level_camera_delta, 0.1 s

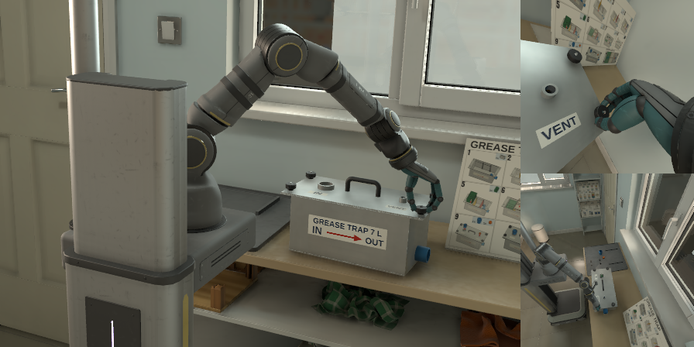R 382 522 1565, -1 100 1, 100 1 -4, 20, tips 12 24 104, 18 57 105, 3 56 105. Base. Camera 692, 1 28 96, 100 -3 0

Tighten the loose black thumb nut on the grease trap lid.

R501499500498557499485t503514496i499490497m501495499 B500500500
